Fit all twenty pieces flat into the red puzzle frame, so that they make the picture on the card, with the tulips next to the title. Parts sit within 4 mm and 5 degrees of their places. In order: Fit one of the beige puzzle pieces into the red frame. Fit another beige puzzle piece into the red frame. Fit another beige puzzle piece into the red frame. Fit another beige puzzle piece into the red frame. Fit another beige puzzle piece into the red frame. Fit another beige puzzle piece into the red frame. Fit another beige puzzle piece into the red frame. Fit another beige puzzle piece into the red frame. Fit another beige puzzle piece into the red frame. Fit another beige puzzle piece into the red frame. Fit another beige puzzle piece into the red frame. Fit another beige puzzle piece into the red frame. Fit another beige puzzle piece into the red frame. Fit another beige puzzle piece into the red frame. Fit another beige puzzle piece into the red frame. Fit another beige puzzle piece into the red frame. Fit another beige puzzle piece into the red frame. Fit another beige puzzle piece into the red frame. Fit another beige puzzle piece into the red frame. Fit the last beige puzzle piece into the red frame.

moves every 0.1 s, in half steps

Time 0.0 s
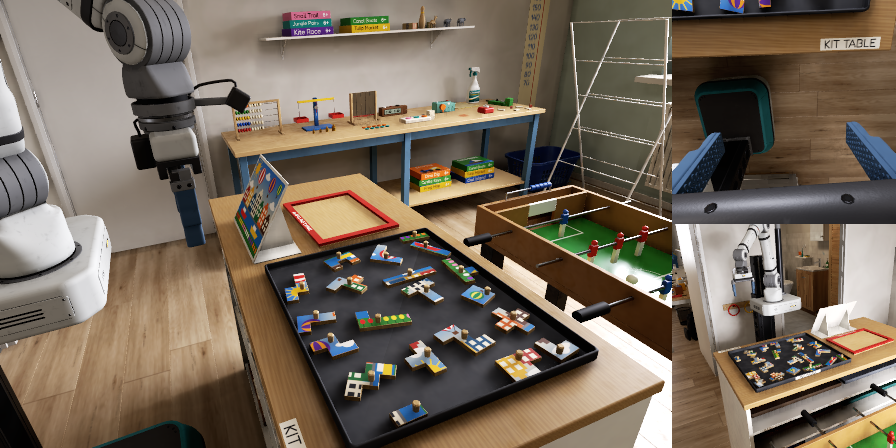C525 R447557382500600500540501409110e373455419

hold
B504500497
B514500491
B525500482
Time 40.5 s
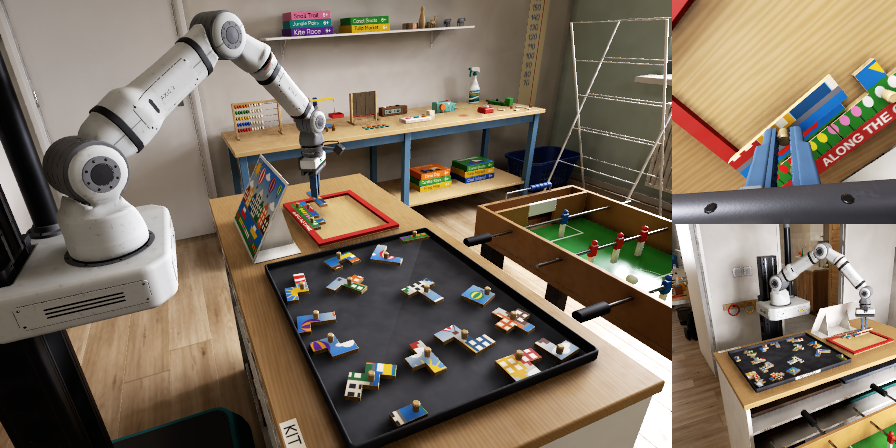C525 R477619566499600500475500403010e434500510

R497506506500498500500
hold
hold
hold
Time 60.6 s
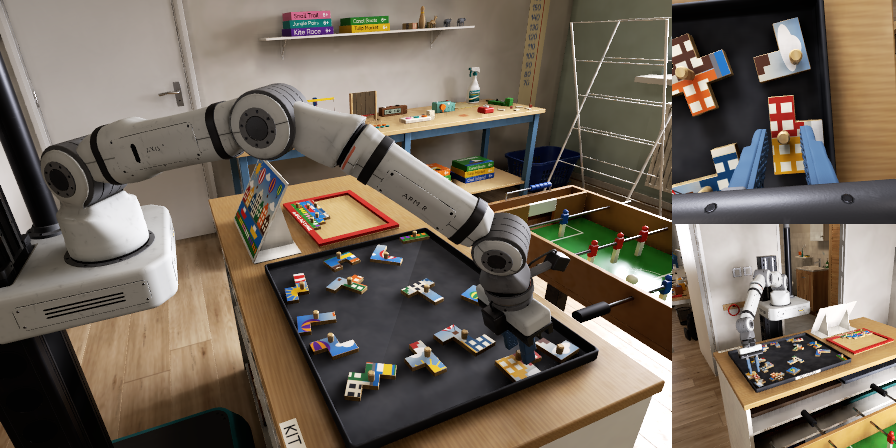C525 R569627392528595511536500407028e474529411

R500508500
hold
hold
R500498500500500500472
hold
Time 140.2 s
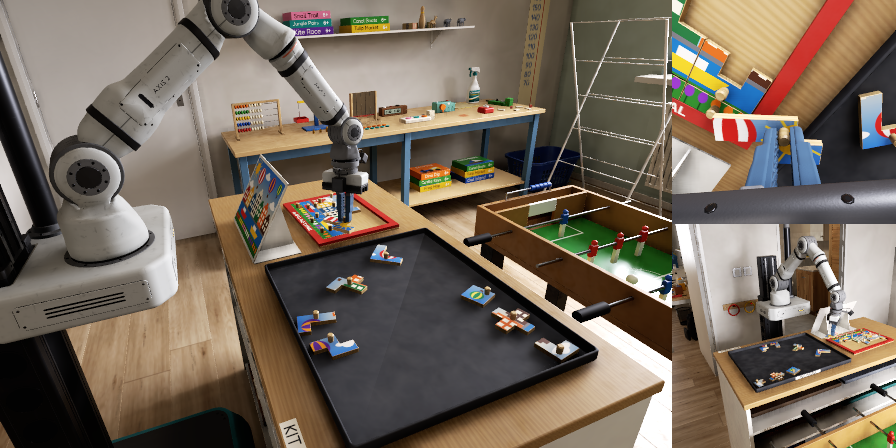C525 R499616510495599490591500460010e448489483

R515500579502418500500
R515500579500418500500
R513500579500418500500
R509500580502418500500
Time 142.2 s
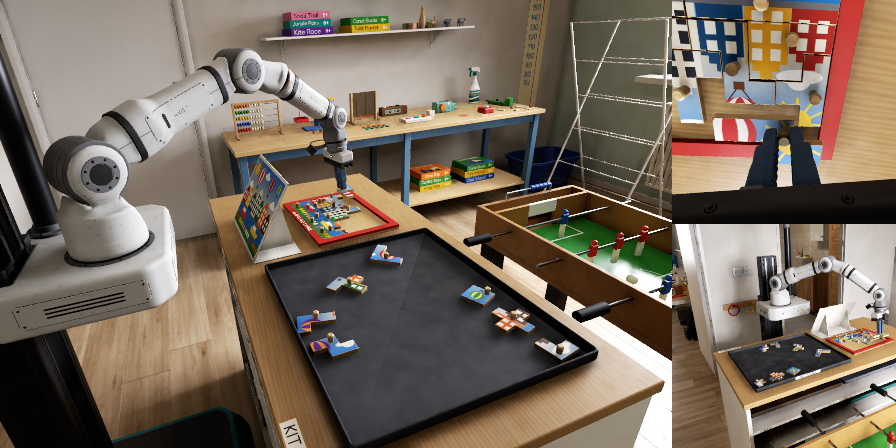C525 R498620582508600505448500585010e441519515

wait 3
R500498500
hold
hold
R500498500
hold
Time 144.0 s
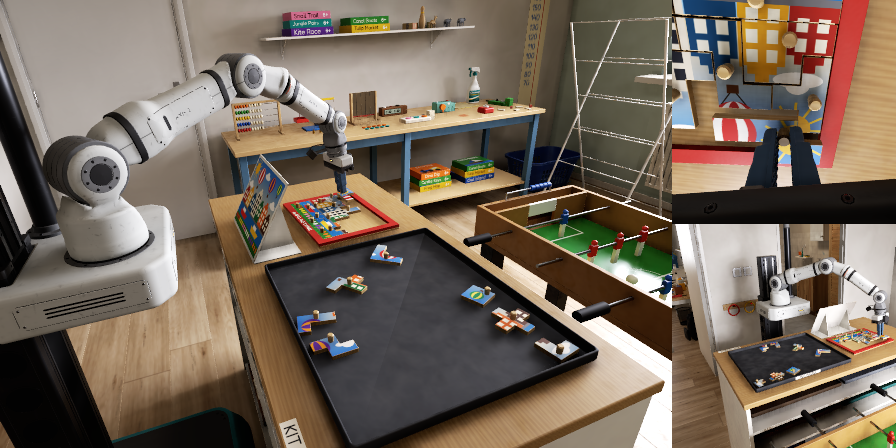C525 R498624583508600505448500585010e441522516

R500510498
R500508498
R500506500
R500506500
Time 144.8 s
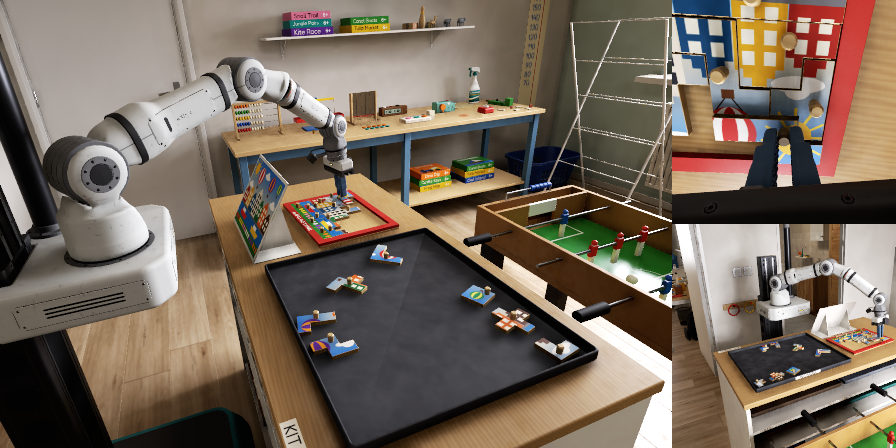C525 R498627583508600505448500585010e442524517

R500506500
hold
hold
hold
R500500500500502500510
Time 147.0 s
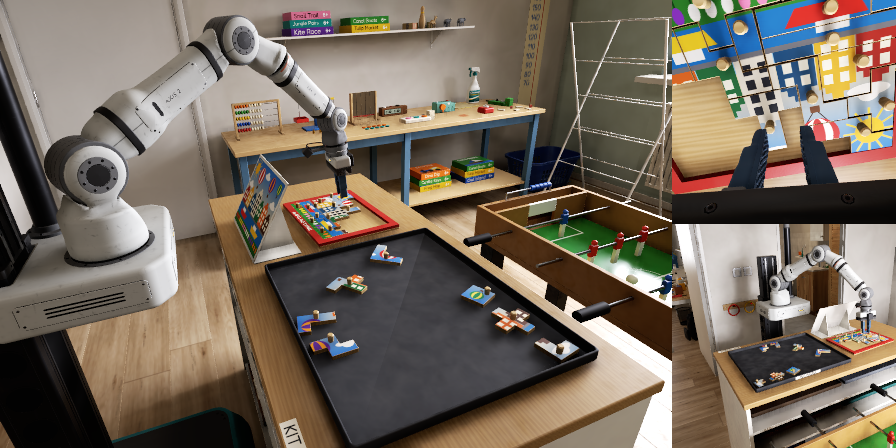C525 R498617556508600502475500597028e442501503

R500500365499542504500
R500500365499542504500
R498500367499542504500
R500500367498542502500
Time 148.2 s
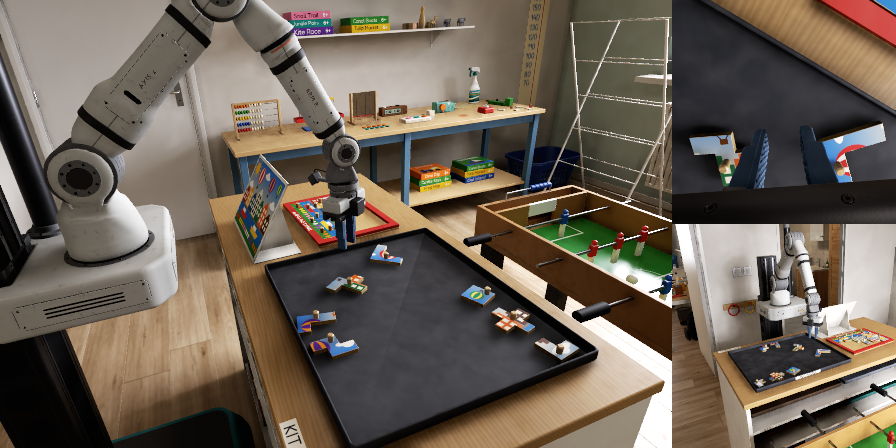C525 R499618475501600500560500580028e450481461

R499516387500534502500
R500516411500528502500
R500516439500520500500
R501512466498510500500
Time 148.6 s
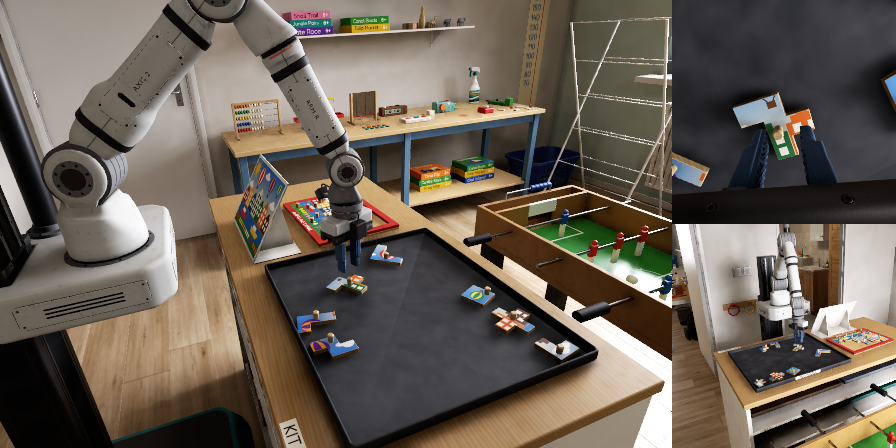C525 R499621456499600501575500566028e453482450

R498508486498504500500
R499502496
hold
hold
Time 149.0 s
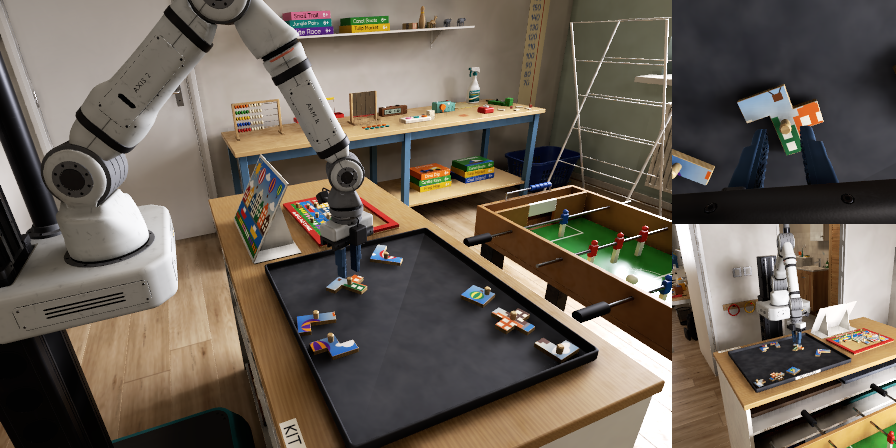C525 R499622454499600500576501564028e453483449

hold
R502508502
R502516502
R502524502
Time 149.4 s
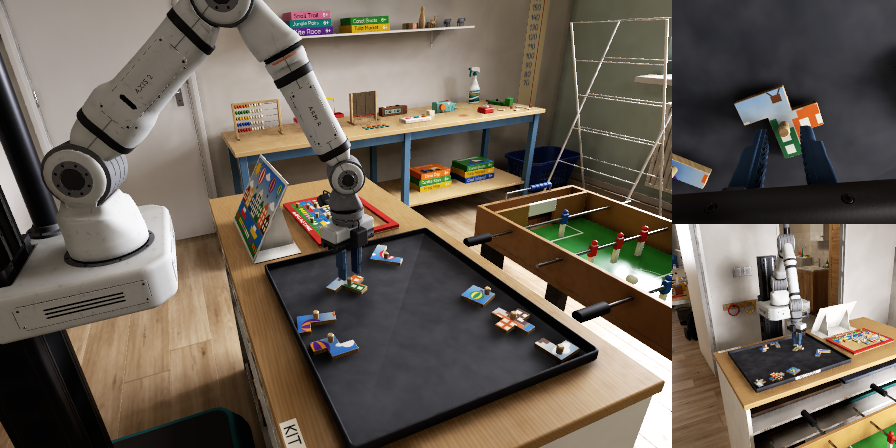C525 R500625454499600500576501565028e455484450

R502524502
R500520500
R500514500
hold
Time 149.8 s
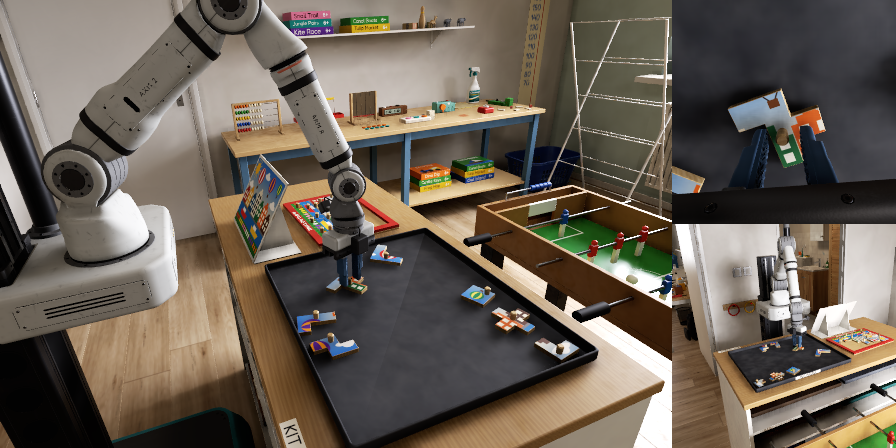C525 R500628454499600500576501565028e457487450

hold
hold
R498500500500500500472
hold
hold
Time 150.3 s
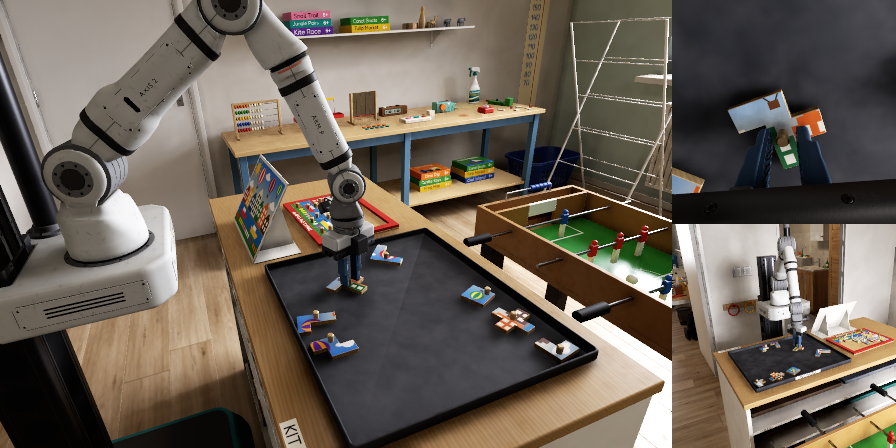C525 R500628454499600500576501565021e457487450

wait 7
R500502498
hold
hold
hold
R500494500
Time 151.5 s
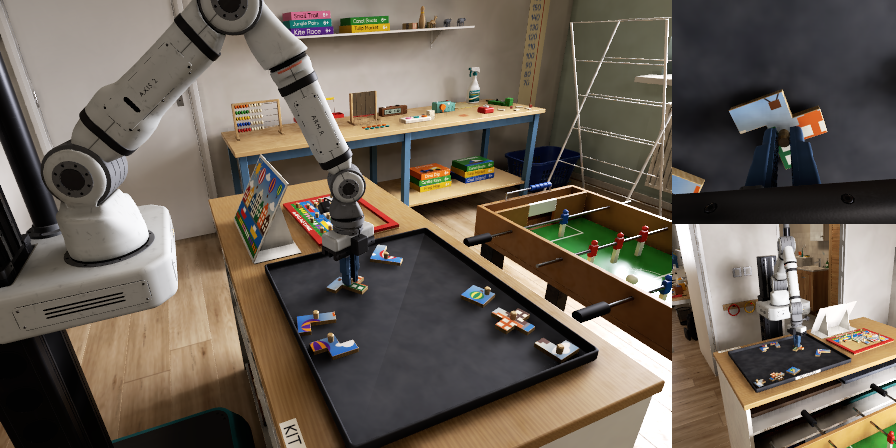C525 R500628454499600500576501565010e457487450

R500484500
R500470500
R498460502
R499454510500506500500
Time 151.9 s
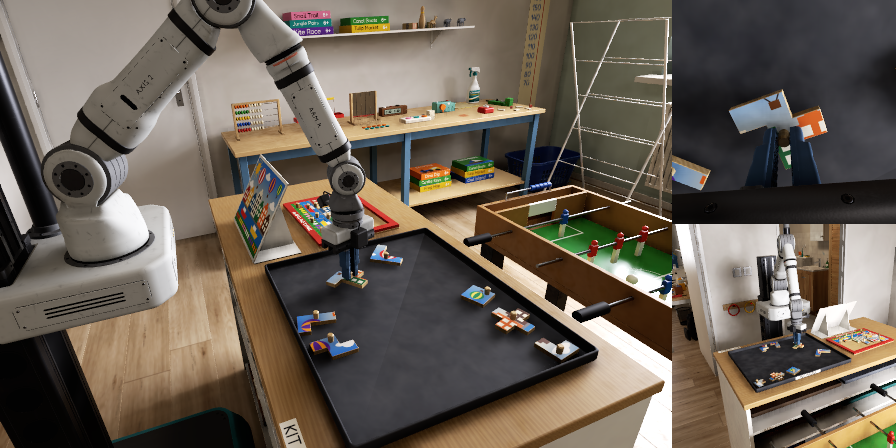C525 R500623454499600500576501565010e454484450

R501456520500516500500
R501464540500528500500
R504474558500540500500
R502488576500552500500
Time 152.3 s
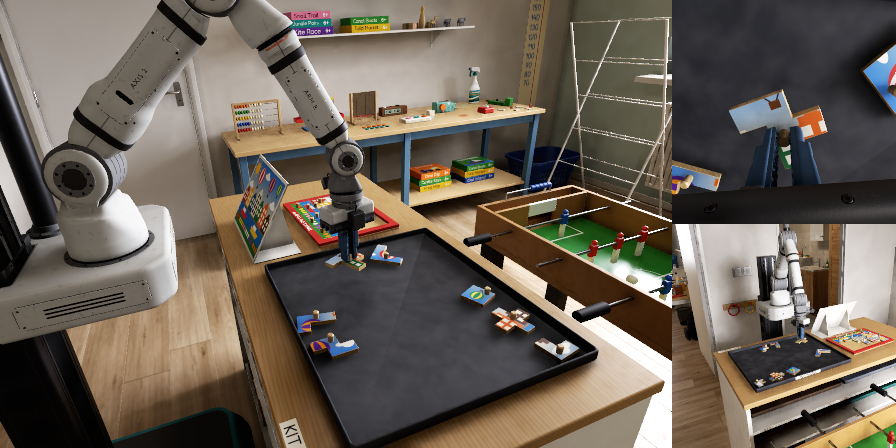C525 R500616462499600499587501550010e450479454

R504496586502560500500
R502500591502562500500
R502500591502564500500
R502500591500564500500
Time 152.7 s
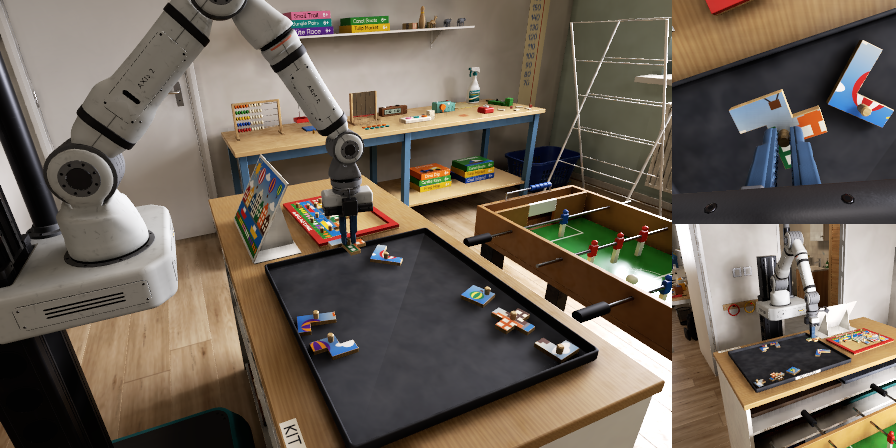C525 R500616479500600500600500509010e449481463

R502498593500564500500
R502498593500564500500
R502500591502564500500
R504500590502564500500
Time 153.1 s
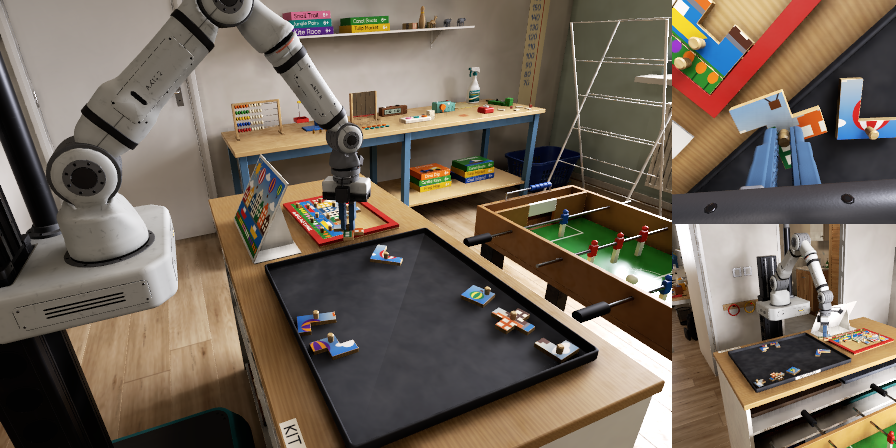C525 R501616498500600499594500465010e448484474

R504500590502564500500
R502500591500564500500
R502498591500564500500
R502502591500564500500
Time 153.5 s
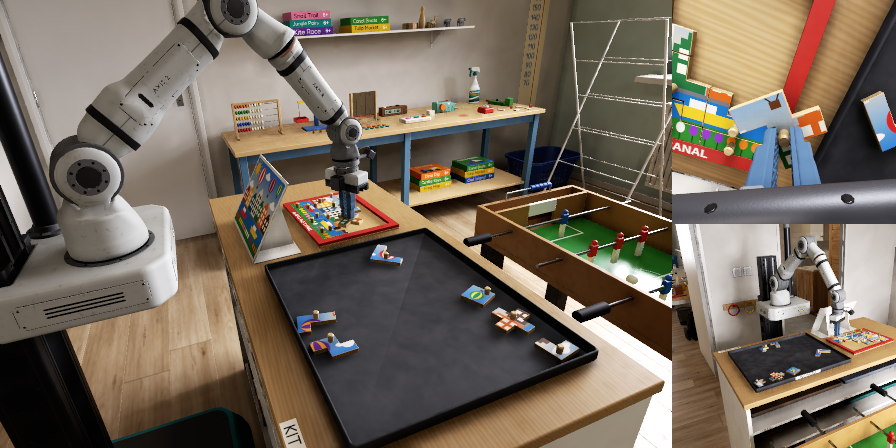C525 R501616516499600499569500428010e447489483

R502506591502562500500
R502510589502560500500
R503512582502558500500
R503514568500550500500
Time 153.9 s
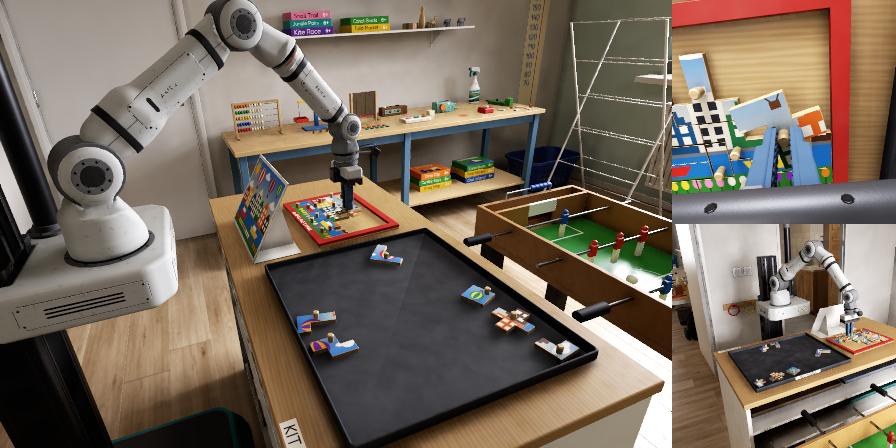C525 R501617534499600499533500406010e447496493

R501516552500538500500
R500512532500522500500
R500508516502510500500
R501504504502504500500
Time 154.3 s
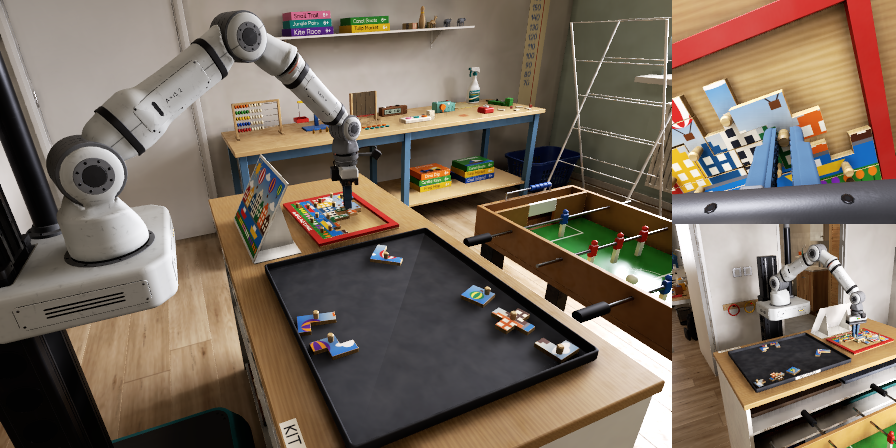C525 R502620542499600499515499401010e448501497

hold
hold
hold
R500504498
R498508498500502500500
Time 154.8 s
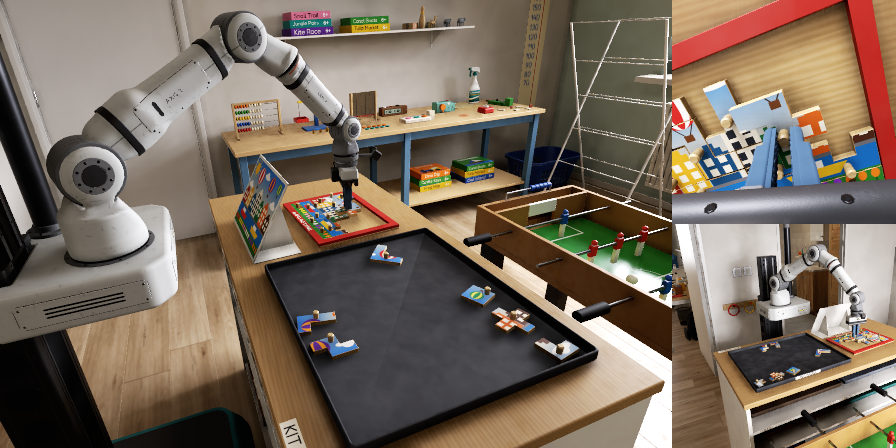C525 R502621542499600500514500401010e448501497

R498512498
R498512500
R498512500
R500510500
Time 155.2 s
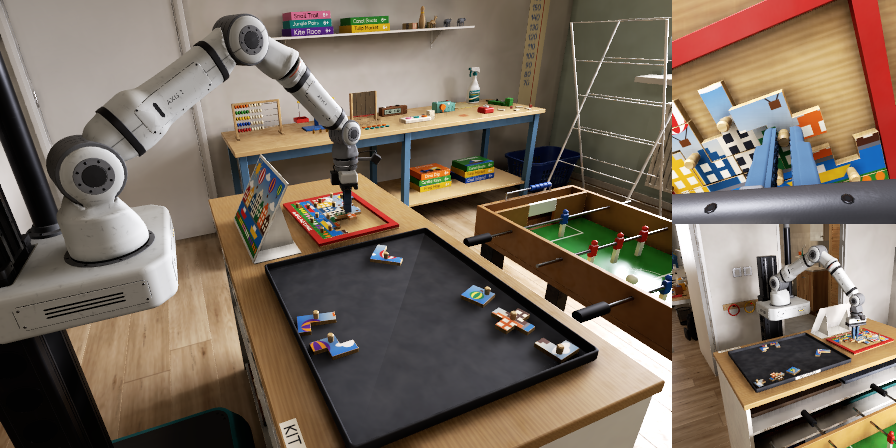C525 R501623542499600500514500401010e448502498

R500510500
R500510500
R500510500
R500506500
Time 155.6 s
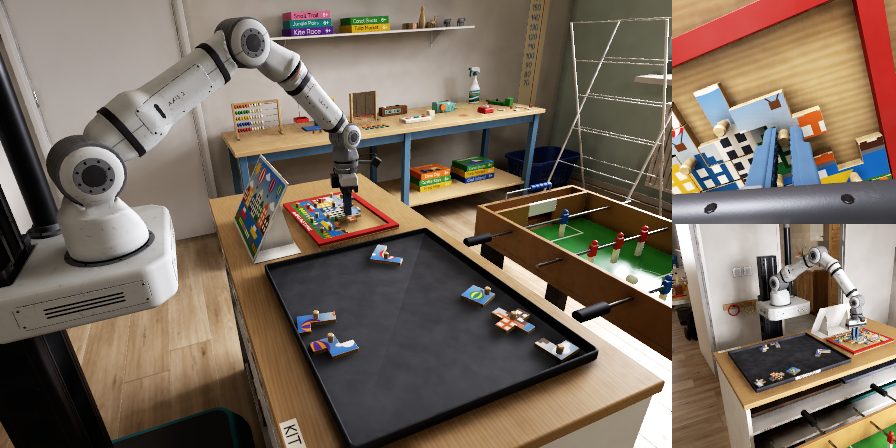C525 R501626542499600500514500401010e449504498

R500506500
R500506500
R498506500
R498506500
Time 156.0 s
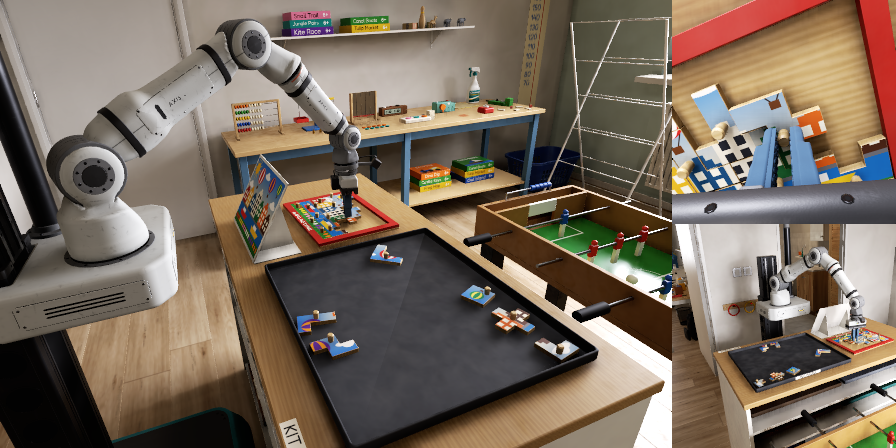C525 R501627542499600500514500401010e449504498

R496506501
R498508500
hold
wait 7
R500500500500500500510
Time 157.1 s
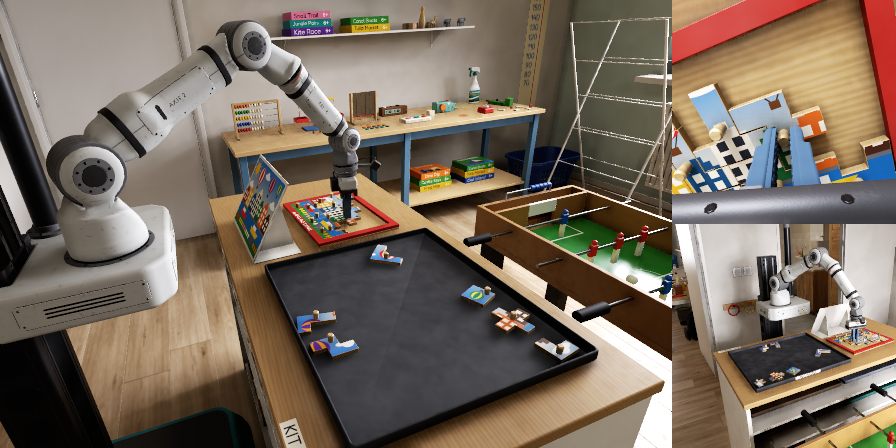C525 R501628542499600500514500401010e449505499

R500500500500500500509
hold
hold
R500496500
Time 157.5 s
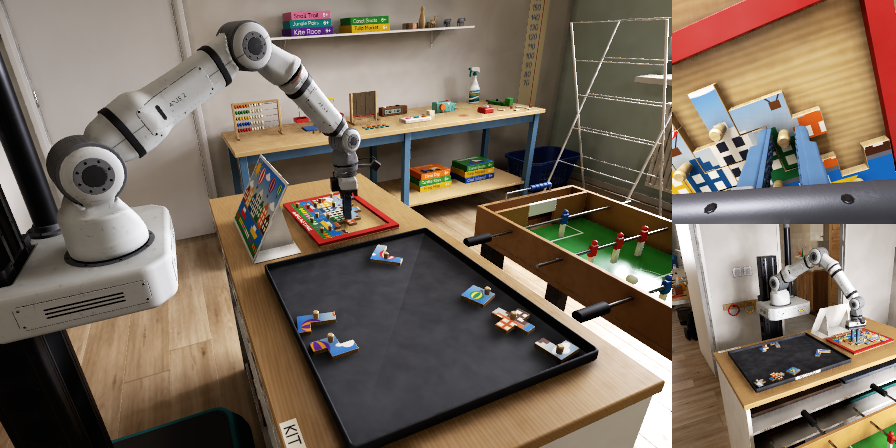C525 R501628542499600500514500401019e449505499

R500492500
R500484500
R500474498
R501466494
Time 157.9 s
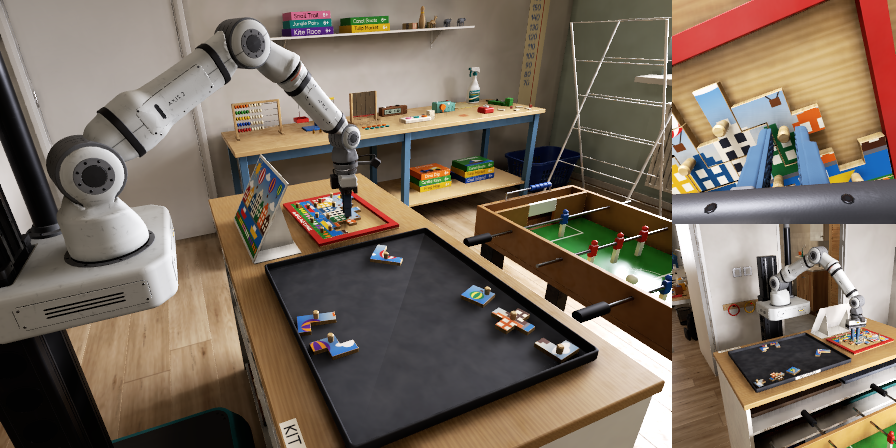C525 R501625542499600500514500401019e449503498

R506462481500504500500
R511466462500510500509
R523472434500520500500
R532482409500526500500
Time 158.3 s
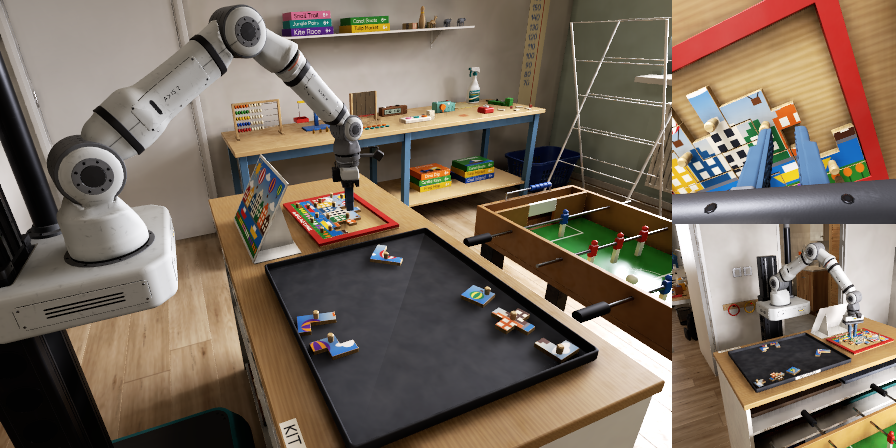C525 R504619535499600500507500400021e448497493

R541490386500532500500
R545498371500536500500
R546502365500538500500
R546508365498538500500
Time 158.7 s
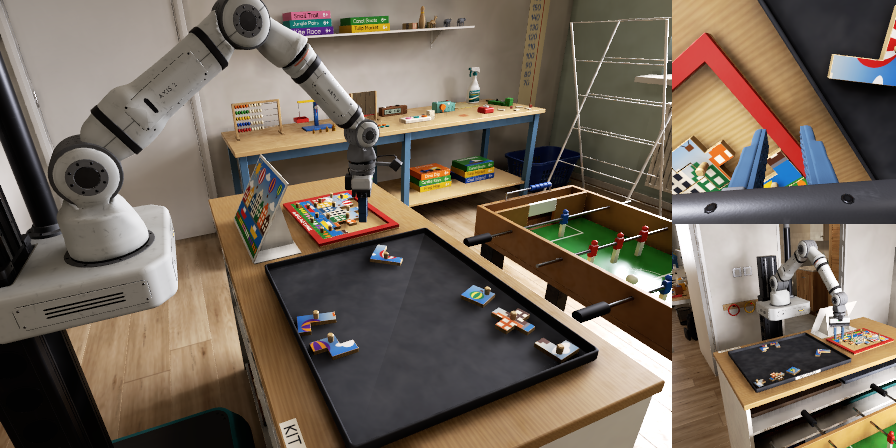C525 R513618510499600501482501402028e454493479

R545512371498538500500
R541516382498534500500
R533518403498528500500
R525518430498520498500
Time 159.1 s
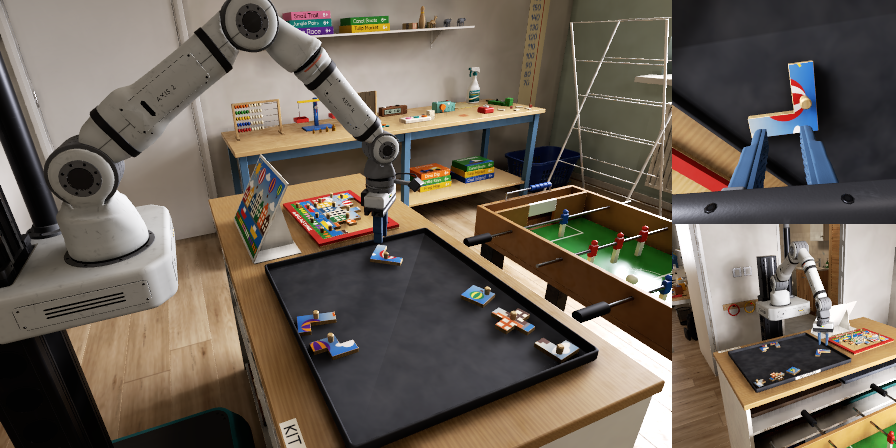C525 R520620488499600500462500408028e460495467

R515514460500512498500
R506508481500506500500
hold
R502500498
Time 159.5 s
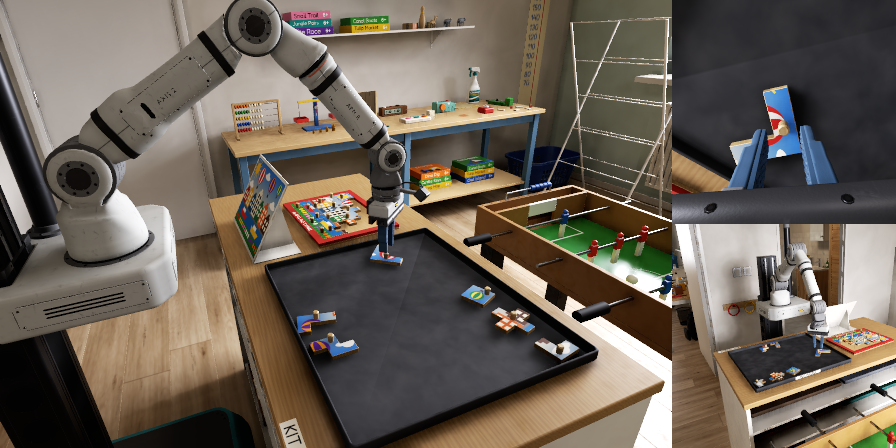C525 R523623481499600500454499411028e462496464

hold
R500500500
hold
hold
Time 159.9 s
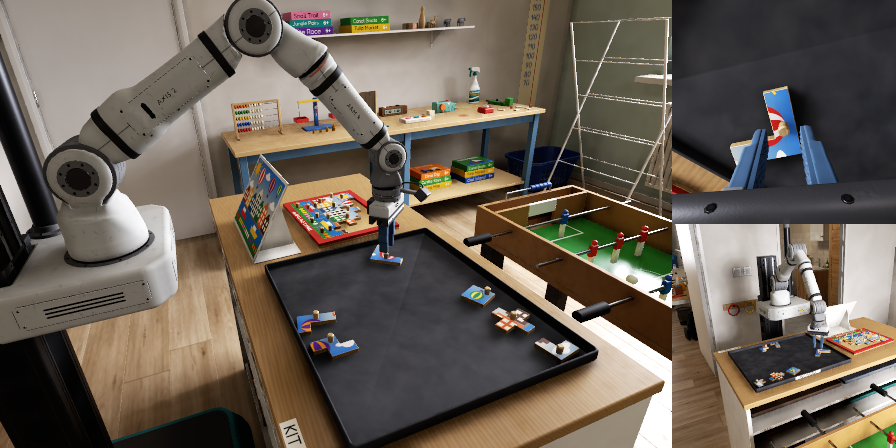C525 R523623481499600500454499411028e462496464

R498508500
R496516503
R496524503
R498524502
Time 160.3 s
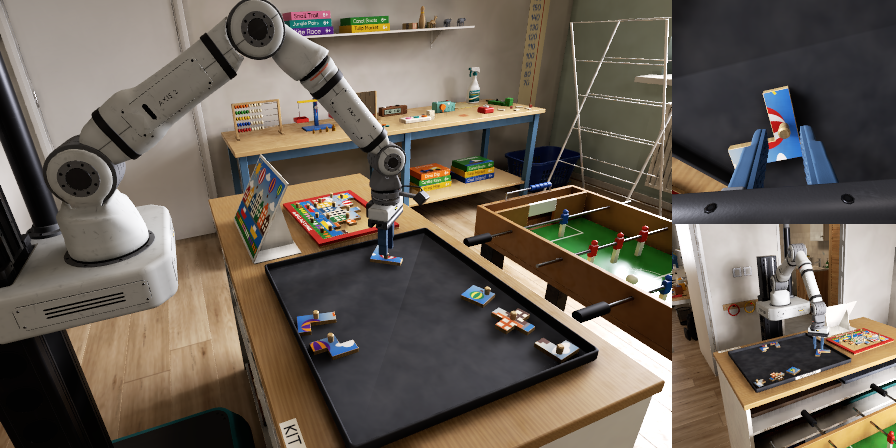C525 R523626481499600500454499411028e463498465

R498520500
R500514500
hold
hold
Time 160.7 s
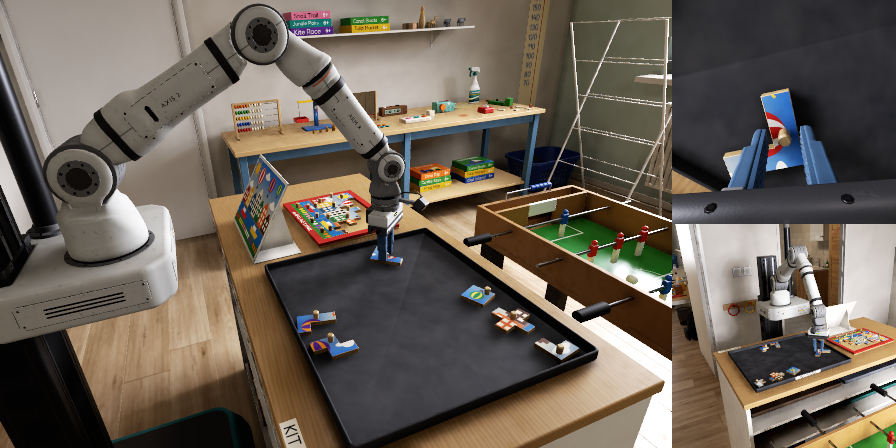C525 R523629481499600500454499411028e464500465

hold
R498500500500500500472
hold
R500500500
hold
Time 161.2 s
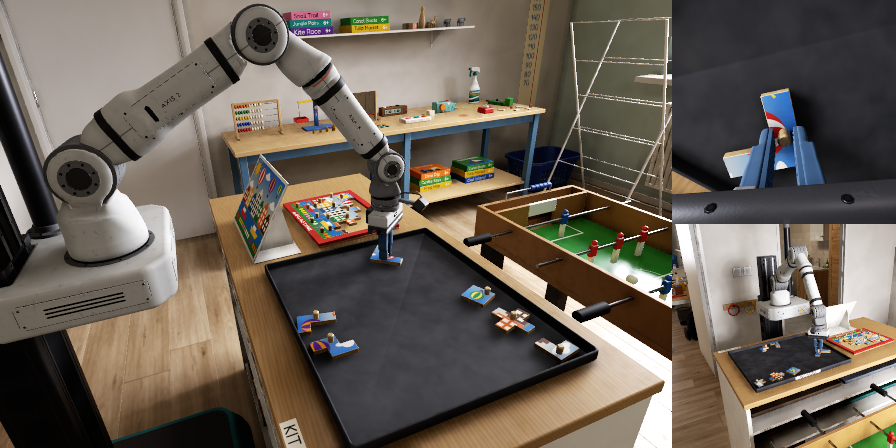C525 R523629481499600500454499411016e464500465

hold
hold
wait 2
R500490500
R500482500
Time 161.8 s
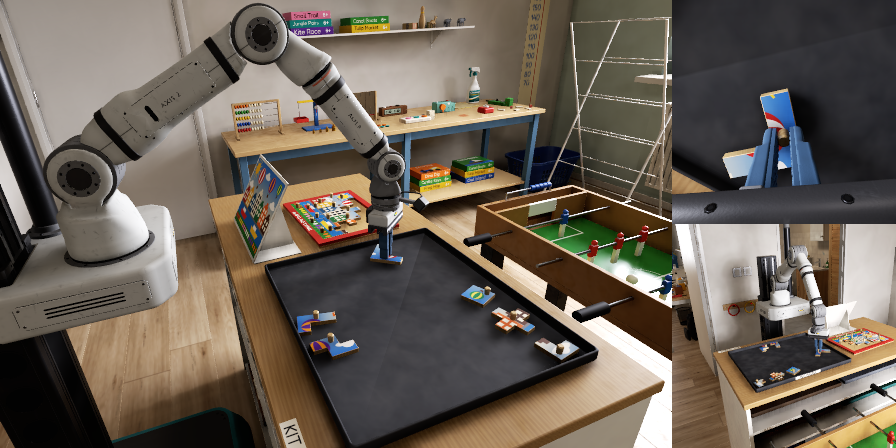C525 R523628481499600500454499411010e464500465

R498468500
R498460502500498500500
R497454510500492500500
R495458525500482500500
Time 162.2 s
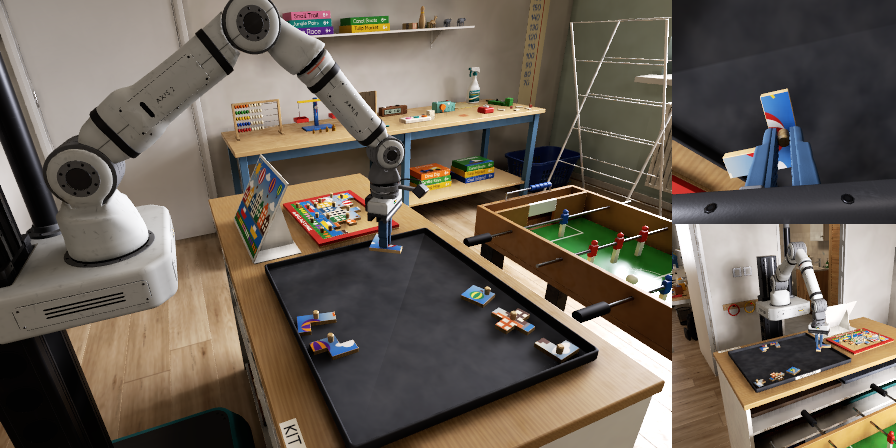C525 R522620483499600500458499409010e461495465

R494464547500466500500
R491474570500450500500
R488486590500436500500
R485496601500428500500
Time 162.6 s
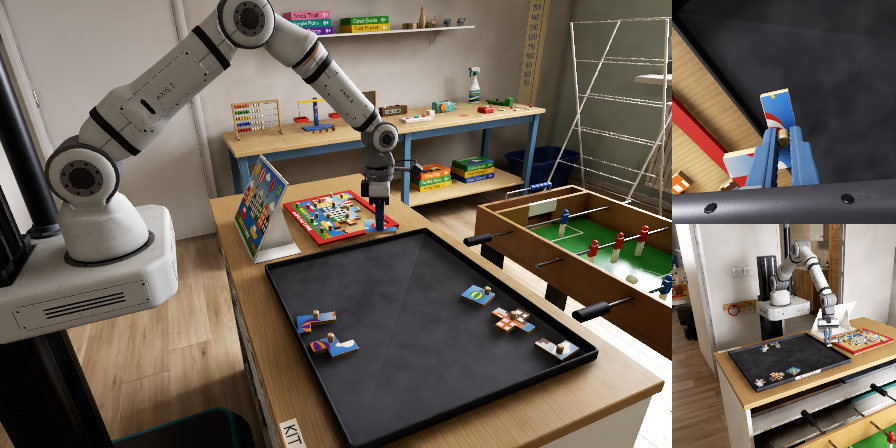C525 R520616497499600499493499400010e457493471

R484500605500424500500
R484500607500422500500
R484500607502422500500
R484500609502422500500
